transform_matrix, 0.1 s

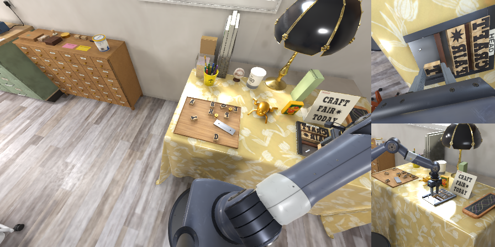R 498 -451 71, 1 0 -100, 99 -12 1, 41. Base. Camera 10 170 751, 54 15 -83, 26 -96 0
matrix: 0.115 0.993 0.009 0.498 0.993 -0.115 0.003 -0.451 0.004 0.009 -1.000 0.071; gripper: 0.041
base: 0.000 0.000 0.000

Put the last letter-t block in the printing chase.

matrix: 0.117 0.993 0.011 0.498 0.993 -0.117 0.001 -0.452 0.003 0.011 -1.000 0.066; gripper: 0.035
